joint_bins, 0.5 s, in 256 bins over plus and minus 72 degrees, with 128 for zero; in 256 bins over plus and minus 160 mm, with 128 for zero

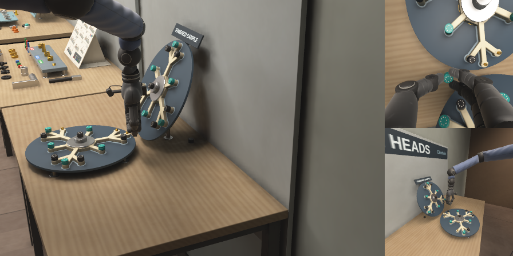R joints 80 75 -103 101 -65 -6 70, 627 -598 118, 4 4 -100, 70 71 5, 8, tips 0 -21 175, 15 9 177, -15 11 177. Torso joints 896. Base. Camera -594 -1781 822, 73 56 -39, 60 -80 -2

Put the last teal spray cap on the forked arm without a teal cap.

131 113 128 127 126 128 119 0 128 128 128 128 128 128 128 128 128 129 128 128 128
